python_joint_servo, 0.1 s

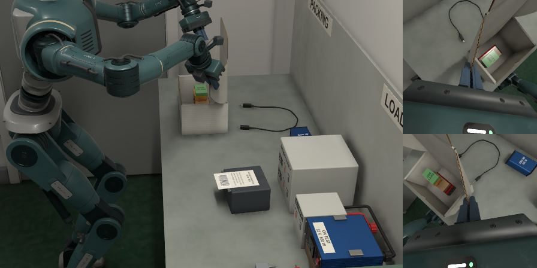R joints 96 52 -96 106 -90 54 5, 522 -139 210, 36 43 -83, 77 -64 1, 2. L joints 52 46 -36 104 -106 84 -10, 526 194 206, 35 -44 -83, -78 -62 0, 3. Torso joints 357. Base. Camera 343 -1815 1013, 7 86 -50, 100 -8 0
right.servo_j([1.682, 0.904, -1.679, 1.856, -1.564, 0.941, 0.082])
right.gripper.move(0.002)
left.servo_j([0.901, 0.806, -0.632, 1.819, -1.842, 1.464, -0.176])
left.gripper.move(0.003)
torso.move(0.357)
base.move(0.000, 0.000, 0.000)

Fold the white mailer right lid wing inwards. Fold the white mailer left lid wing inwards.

right.servo_j([1.710, 0.883, -1.703, 1.941, -1.714, 0.966, 0.397])
right.gripper.move(0.004)
left.servo_j([0.883, 0.811, -0.650, 1.931, -1.959, 1.466, 0.075])
left.gripper.move(0.005)
